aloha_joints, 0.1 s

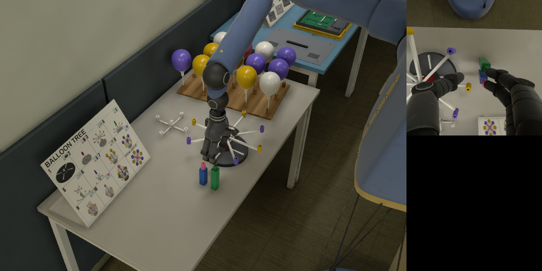R joints 92 23 -117 107 -65 -6 93, 668 -52 900, 0 0 -100, 19 98 0, 43, tips 0 -34 176, 15 32 178, -15 32 178. Torso joints 838. Base. Camera 217 1142 2138, 29 -69 -67, -92 -39 -1
[1.611, 0.407, -2.043, 1.872, -1.127, -0.101, 1.628, 0.29, 0.000, -0.034, 0.176, 0.015, 0.032, 0.178, -0.015, 0.032, 0.178, 0.838, 0.000, 0.000, 0.000]

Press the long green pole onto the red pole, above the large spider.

[1.594, 0.370, -2.029, 1.856, -1.127, -0.103, 1.661, 0.29, 0.000, -0.034, 0.176, 0.015, 0.032, 0.178, -0.015, 0.033, 0.178, 0.841, 0.000, 0.000, 0.000]
